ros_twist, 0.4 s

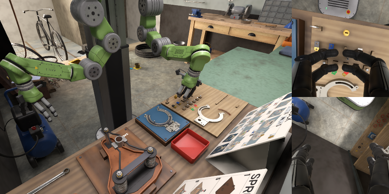R 69 -525 845, 0 0 -100, 87 50 0, 126, tips 18 -74 147, 18 74 147, -18 74 147, -18 -74 147. L 464 90 853, -15 -3 -99, -13 99 -1, 7, tips 18 11 130, 18 -12 130, -18 -12 130, -18 11 130. Base. Camera 838 -564 1365, -59 57 -58, 69 72 1

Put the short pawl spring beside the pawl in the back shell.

right_twist: {linear: {x: 0.000, y: 0.000, z: 0.000}, angular: {x: 0.00, y: 0.00, z: 0.00}}
right_gripper: {position: 0.126}
right_thumb: {thumb_x: 0.000, thumb_y: 0.000, thumb_z: 0.000}
right_index: {index_x: 0.000, index_y: 0.000, index_z: 0.000}
right_middle: {middle_x: 0.000, middle_y: 0.000, middle_z: 0.000}
right_ring: {ring_x: 0.000, ring_y: 0.000, ring_z: 0.000}
left_twist: {linear: {x: -0.012, y: 0.045, z: -0.039}, angular: {x: 0.00, y: -0.03, z: -0.25}}
left_gripper: {position: 0.007}
left_thumb: {thumb_x: 0.000, thumb_y: 0.000, thumb_z: 0.000}
left_index: {index_x: 0.000, index_y: 0.000, index_z: 0.000}
left_middle: {middle_x: 0.000, middle_y: 0.000, middle_z: 0.000}
left_ring: {ring_x: 0.000, ring_y: 0.000, ring_z: 0.000}
cmd_vel: {linear: {x: 0.000, y: 0.000}, angular: {z: 0.000}}
